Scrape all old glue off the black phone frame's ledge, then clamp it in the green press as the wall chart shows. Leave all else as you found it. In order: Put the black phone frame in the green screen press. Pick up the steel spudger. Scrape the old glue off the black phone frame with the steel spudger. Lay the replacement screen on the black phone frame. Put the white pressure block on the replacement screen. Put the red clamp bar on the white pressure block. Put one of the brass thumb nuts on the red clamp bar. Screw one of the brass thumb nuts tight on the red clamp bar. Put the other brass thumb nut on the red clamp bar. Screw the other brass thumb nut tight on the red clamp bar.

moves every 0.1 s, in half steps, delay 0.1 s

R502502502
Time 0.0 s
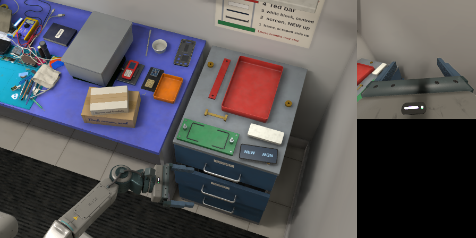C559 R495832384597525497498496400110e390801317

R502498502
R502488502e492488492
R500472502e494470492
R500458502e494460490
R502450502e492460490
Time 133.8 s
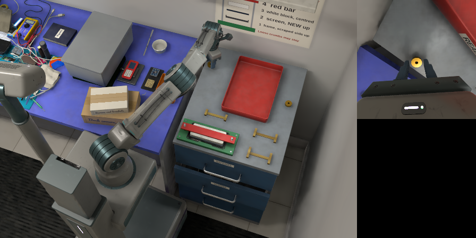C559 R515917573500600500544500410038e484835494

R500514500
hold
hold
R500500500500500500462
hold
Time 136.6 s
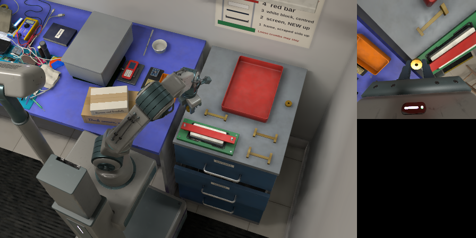C559 R490900497500600501557500418029e465783436

R484518452
R494516478
hold
hold
R500502500
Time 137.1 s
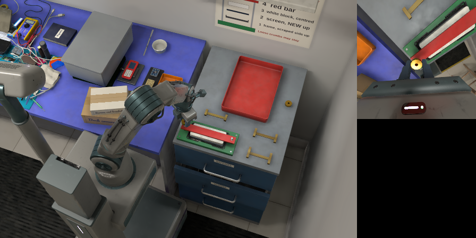C559 R485902485500600500559500419029e459780431

hold
R500504500
R500506500
R500508498
R498510498
R498512500
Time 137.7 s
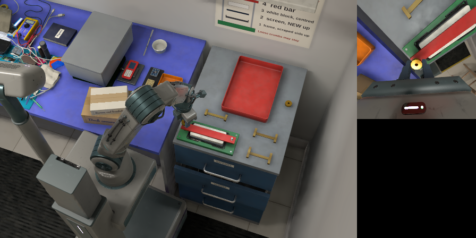C559 R485903485500600500558500419029e460780431

R500514500
R500514500
R500512500
R500508500
R500506500
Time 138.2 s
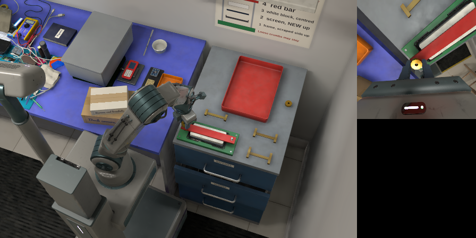C559 R485906485500600500558500419029e462781432

hold
hold
R500504500500546500500
R500504500500592500500
R500506500500610502500
R500506500500612502500
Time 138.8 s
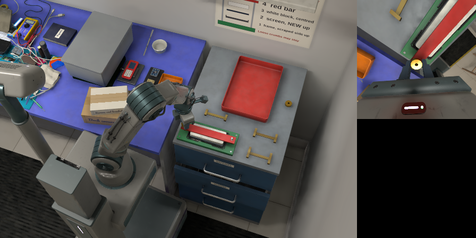C559 R485906485500600500529500404028e460780435

R500506500500612500500
R500506500500614500500
R500506500500614502500
R500506500500612502500
R500506500500612502500
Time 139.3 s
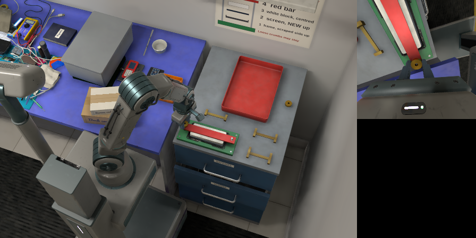C559 R485906485500600500432500427028e454778442

R500506500500614502500
R500506500500614502500
R500506500500612502500
R500506500500612502500
R500506500500614502500
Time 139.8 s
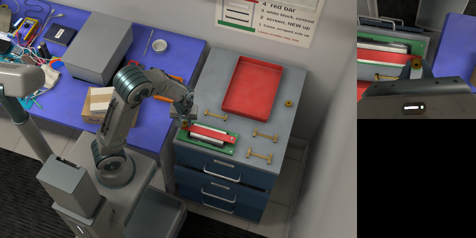C559 R485906485500600500402500522028e449777448

R500506500502614502500e494500510
R500506500502612502500
R500506500502612502500
R500506500502614502500
R500506500502614502500
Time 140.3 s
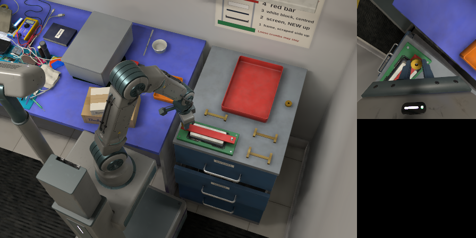C559 R485906485500600500470500595028e446777452

R500506500502612500500
R500506500500612500500
R500506500502612500500
R500506500502614500500
R500506500500614500500
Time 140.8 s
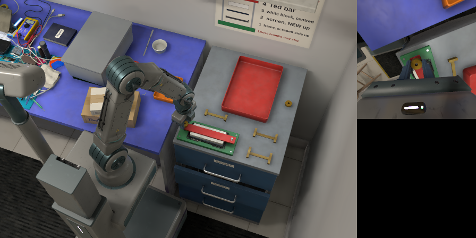C559 R485906485500600500559500580028e443777457

R500506500500612500500e492502512
R500506500500612500500
R500506498500614500500
R500506498500614500500
R500506498500612500500
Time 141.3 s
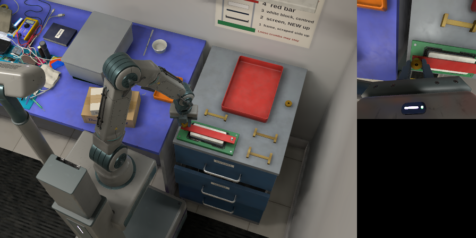C559 R485906485500600500598500478028e440777461

R500506498500604500500
R500506500500568500500
hold
hold
hold
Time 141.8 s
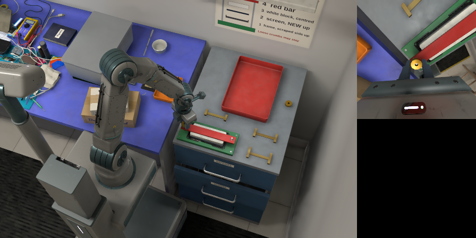C559 R485906485500600500559500420028e437778465

R500506498500500500510
hold
hold
hold
R500502502500474500500
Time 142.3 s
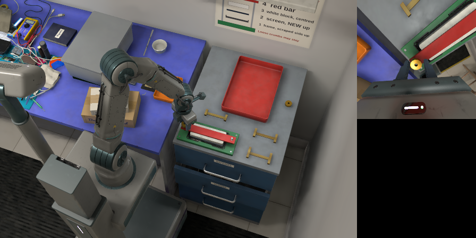C559 R485907485500600500559500419038e437778465

R500502502500430500500
R500502500500400500500
R500502500500390500500
R500502500500388500500
R500502500500388500500
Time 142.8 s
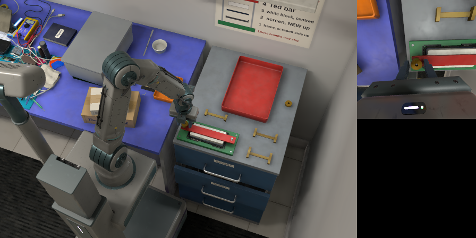C559 R485907485500600500598500481038e440777462

R500502500500388500500
R500502500500388500500
R500502500500388500500
R500502500500388500500
R500502500500388500500e516498478
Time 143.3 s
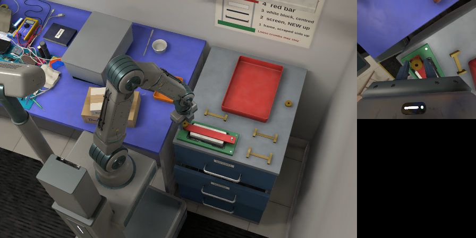C559 R485907485500600500565500576038e443777457

R500502500500388500500
R500502498500388500500
R500502500500388500500
R500502500500390500500
R500502500500390500500
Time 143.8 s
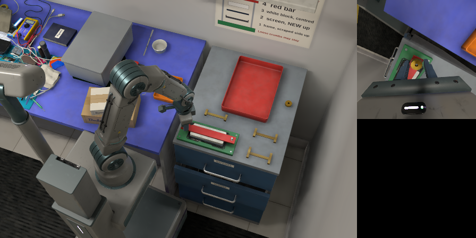C559 R485907485500600500467500594038e447777453

R500502500500388500500
R500502500500388498500
R500502500500388498500
R500502500500388500500
R502502500500388500500
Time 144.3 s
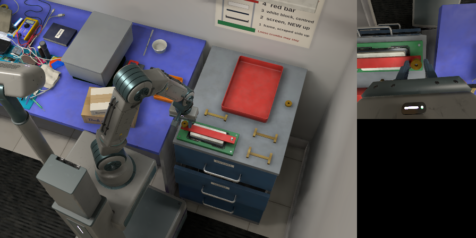C559 R485907485500600500402500520038e449777448

R502502500500388500500
R500502500500388498500e516504474
R500502500500388498500
R500502500500388500500
R500502502500388500500
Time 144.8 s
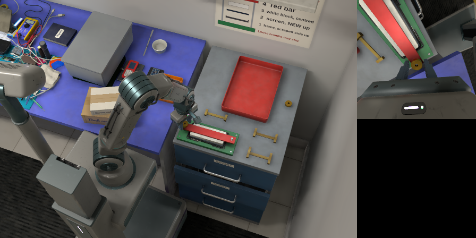C559 R485907485500600500427500432038e454778442

R500502500500390498500
R500502498500390498500
R500502500500388500500
R500502500500388500500
R500502500500388500500
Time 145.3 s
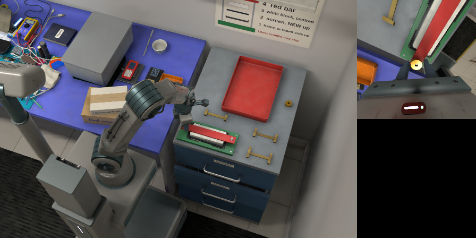C559 R485907485500600500532500405038e459780436

R500502500500388500500e532518460
R500502500500414500500e532520460
R500502500502458500500
hold
hold
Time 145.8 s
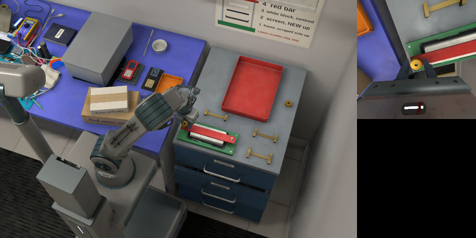C559 R485907485499600500586501449038e467784427

R500502502500502500462
hold
hold
hold
R500502500500524500500
R500502500500566500500
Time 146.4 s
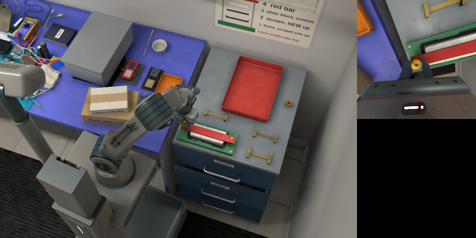C559 R485907485499600500586501448028e467784427

R500502500500596500500
R500502500500606500500
R500502500500608502500
R500504500500608502500
R500504500500606502500
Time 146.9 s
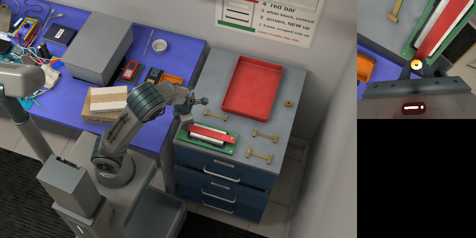C559 R485907485500600500520500402028e460780435

R500504500500606502500
R500504500500608502500
R500504500500608500500
R500504500500606500500
R500504500500606502500
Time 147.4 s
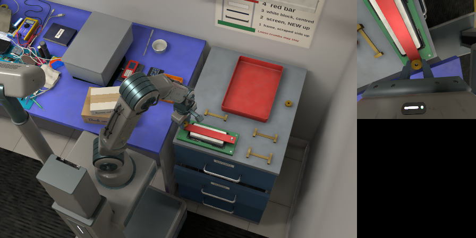C559 R485907485500600500429500430028e454778442

R500504500500606502500
R500504500500608500500
R500504500500608500500e490498514
R500504500500606502500
R500504500500606502500
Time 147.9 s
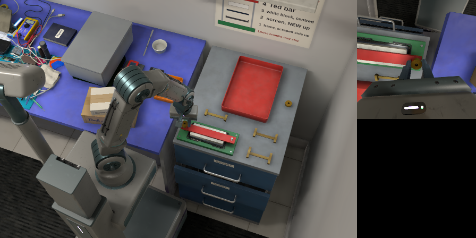C559 R485907485500600500403500522027e450777447

R500504500500608502500
R500504500500608502500
R500504500500608502500
R500504500502608502500
R500504500502606502500
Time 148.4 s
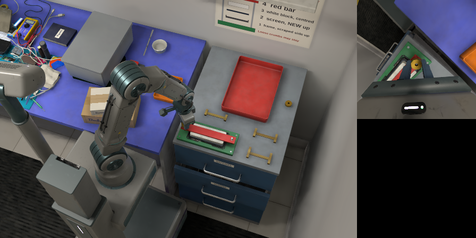C559 R485907485500600500457501590027e447777452

R500504500502606502500
R500504500502608502500
R500504500502608502500
R500504500502608500500
R500504500502608500500e494500508
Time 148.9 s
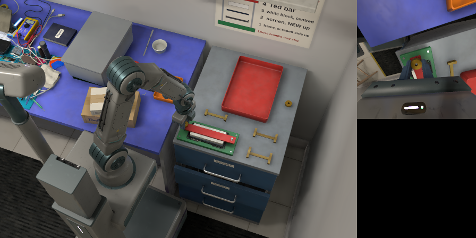C559 R485907485500600500561501579027e444777457

R500504500502606500500
R500504500502606500500
R500504500500608500500
R500504500500608500500
R500504500502608500500
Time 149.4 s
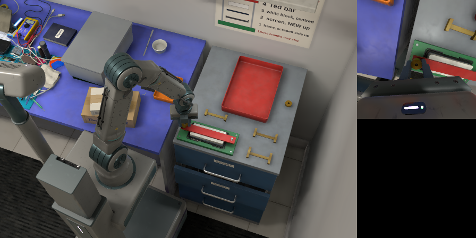C559 R485907485500600500600500492027e441777460

R500504500500608500500
R500504500500606500500
R500504500500582500500
R500504500500540500500
hold
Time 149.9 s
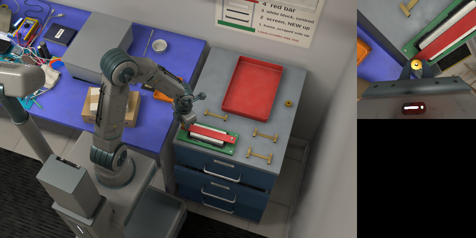C559 R485907485500600500557500418027e437778466

hold
R500504500500500500511
hold
hold
hold
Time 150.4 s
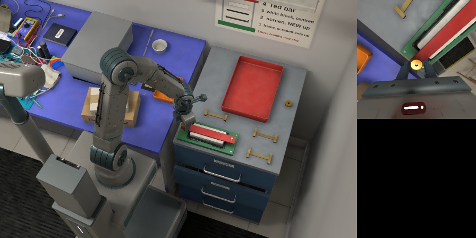C559 R485907485500600500548500412038e437778466

R500502500500492500500e494502504
R500502500500454500500e494500504
R500502500500412500500
R502502500500392500500
R502502500500388500500
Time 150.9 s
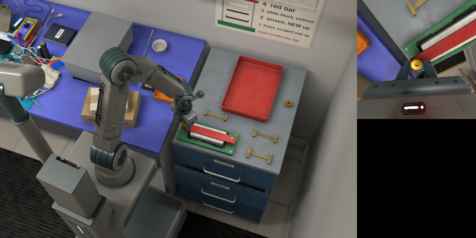C559 R485907485500600500574500433038e437778466

R500502500500388500500
R498502500500388500500
R500502500500388500500
R500502500500388500500
R500502500500388500500
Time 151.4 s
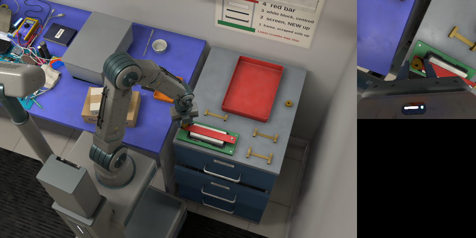C559 R485907485500600500595500531038e441777461

R500502500500388500500
R500502500500388500500
R500502500500388500500
R500502500500388500500
R500502500500388500500
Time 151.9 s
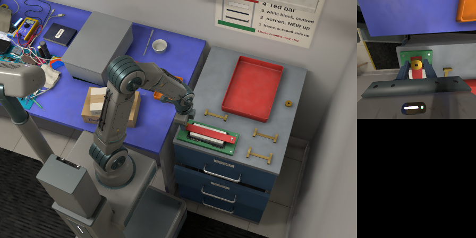C559 R485907485500600500531500595038e444777456

R500502500500390500500
R500502500500390500500
R500502500500388500500
R500502500500388500500
R500502500500388500500
